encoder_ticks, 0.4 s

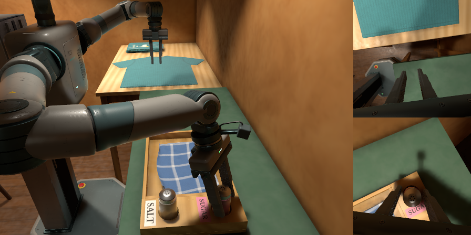R joints 103 73 -108 101 -103 76 -116, 602 -558 68, 24 -16 -96, -57 -82 0, 60. L joints 112 65 -97 130 106 -95 -26, 437 328 168, -2 0 -100, 100 0 -2, 32. Torso joints 647. Base. Camera 464 -980 556, 5 87 -49, 100 -7 -2
3225,2878,822,3197,882,2917,733,60,3323,2793,942,3523,3255,972,1757,32,647,0,0,2048

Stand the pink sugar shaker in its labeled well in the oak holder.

3237,2883,828,3207,887,2935,734,76,3323,2793,942,3523,3255,972,1757,32,647,0,0,2048
